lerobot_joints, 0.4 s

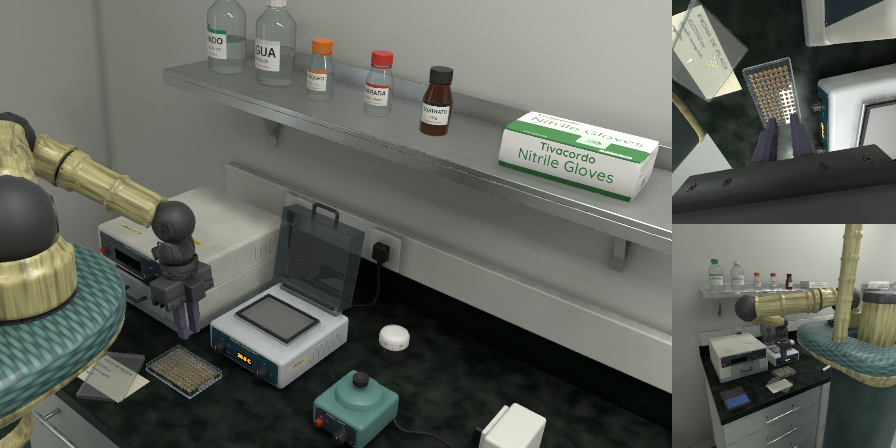R joints -68 93 -61 128 109 64 24, 395 78 1012, 2 -10 -99, 100 3 2, 18. Torso joints 981. Camera -285 -763 1796, 71 53 -46, 62 -78 6
{"j1.pos": -67.7, "j2.pos": 92.9, "j3.pos": -61.3, "j4.pos": 128.2, "j5.pos": 109.5, "j6.pos": 64.1, "j7.pos": 24.0, "grip.pos": 16, "t1.pos": 981.5}

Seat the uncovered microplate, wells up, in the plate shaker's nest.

{"j1.pos": -69.0, "j2.pos": 94.7, "j3.pos": -58.8, "j4.pos": 128.2, "j5.pos": 112.1, "j6.pos": 63.9, "j7.pos": 24.2, "grip.pos": 16, "t1.pos": 982.6}
